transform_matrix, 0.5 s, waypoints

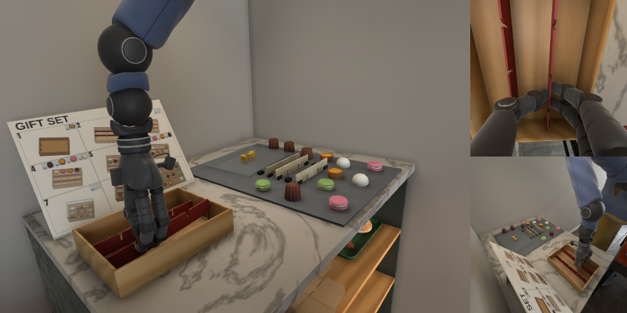R 397 -644 902, 3 11 -99, -54 84 8, 0, tips 0 -10 176, 15 9 178, -15 10 178. Base. Camera 308 -107 1225, -18 -94 -30, -98 21 -6
matrix: -0.839 -0.543 0.035 0.397 -0.536 0.836 0.115 -0.644 -0.091 0.078 -0.993 0.902; gripper: 0.000; thumb: 0.000 -0.010 0.176; index: 0.015 0.009 0.178; middle: -0.015 0.010 0.178
base: 0.000 0.000 0.000

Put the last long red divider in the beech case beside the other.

matrix: -0.829 -0.549 0.108 0.395 -0.529 0.831 0.171 -0.646 -0.183 0.085 -0.979 0.894; thumb: 0.000 0.014 0.163; index: 0.015 -0.010 0.168; middle: -0.015 -0.007 0.169
